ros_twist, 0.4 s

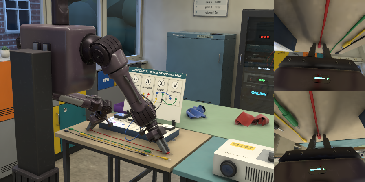R 471 -294 867, -2 -63 -78, 100 -3 0, 23. L 489 241 866, 2 64 -77, -100 3 0, 23. Base. Camera -906 -1023 1546, 81 54 -23, 56 -83 2

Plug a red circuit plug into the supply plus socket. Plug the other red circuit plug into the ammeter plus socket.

right_twist: {linear: {x: -0.001, y: 0.000, z: 0.000}, angular: {x: 0.00, y: 0.00, z: 0.00}}
right_gripper: {position: 0.000}
left_twist: {linear: {x: -0.001, y: 0.000, z: 0.001}, angular: {x: 0.00, y: 0.00, z: 0.00}}
left_gripper: {position: 0.000}
cmd_vel: {linear: {x: 0.000, y: 0.000}, angular: {z: 0.000}}
